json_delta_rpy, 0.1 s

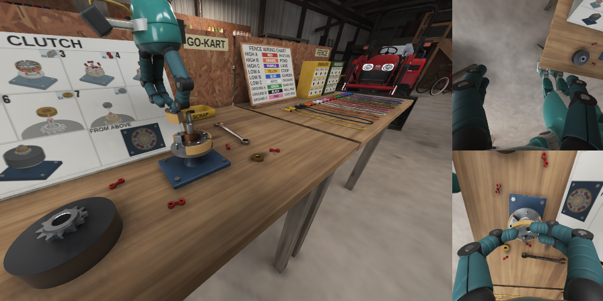R 441 -196 140, 0 0 -100, 100 0 0, 24, tips 0 -23 131, 12 11 128, -12 24 132. L 445 355 426, 0 0 -100, 0 -100 0, 126, tips 0 75 145, 12 -74 147, -12 -74 147. Base. Head -46 30. Camera 171 -65 212, 60 -62 -50, -72 -70 0

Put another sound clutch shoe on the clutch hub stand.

{"right": {"position": {"x": -0.8, "y": 0.8, "z": -3.8}, "grip": 0.07}}
